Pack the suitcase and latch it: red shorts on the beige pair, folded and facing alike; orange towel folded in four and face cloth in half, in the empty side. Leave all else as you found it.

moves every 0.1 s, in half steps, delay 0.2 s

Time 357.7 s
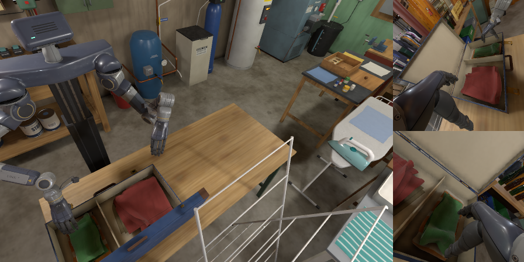C547 R372774345500600500555500416092t515492624i521597627m504601625r488602622l473600605e286688361 L468716420500600500522500598096t515513623i521394624m504393625r488393622l472396602e451725483

R497526494500492500500l500495502
R497524494500494500500t500503500i500496499m500495500r500496499l499498501e506504499
R497524494500494500500t500500499i501503499r500498500e506506499
R497526494500492498500t500508500i500501500m500497500r500499500e504508501
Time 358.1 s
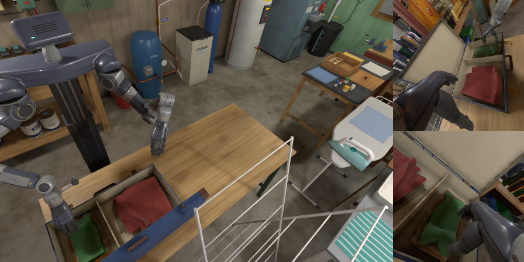C547 R371778344500600500558500419075t515502625i520593627m504591625r488593622l473591608e286690362 L468716420500600500522500598096t515513623i521394624m504393625r488393622l472396602e451725483

R497526494500492498500t500502500i500499499m500499500e504508501
R495524495498494500500t500501500e506510501
R495526497498494500500i500497500
R497526494500494500500i500498500
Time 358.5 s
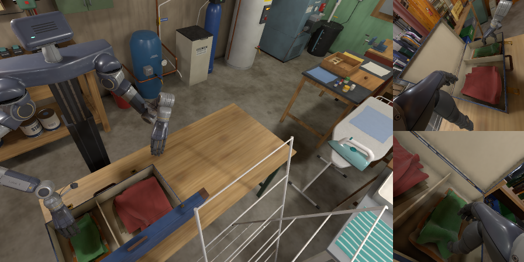C547 R371783342500600500562500422070t515506624i521593626m504589625r488591622l472591608e287691362 L468716420500600500522500598096t515513623i521394624m504393625r488393622l472396602e451725483

R497524492500494500500
R499524494500494500500
R500520498
R500516500
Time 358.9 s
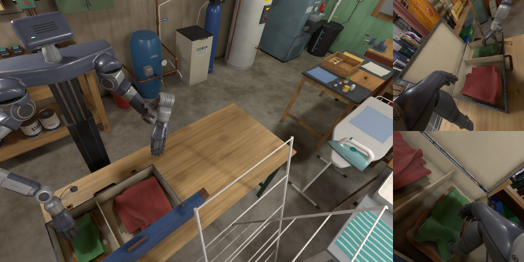C547 R370790340500600500566500425071t515504624i521590625m504590625r488591622l472591608e288693362 L468716420500600500522500598096t515513623i521394624m504393625r488393622l472396602e451725483

R500516502
R500516502
R500514500
R500512498
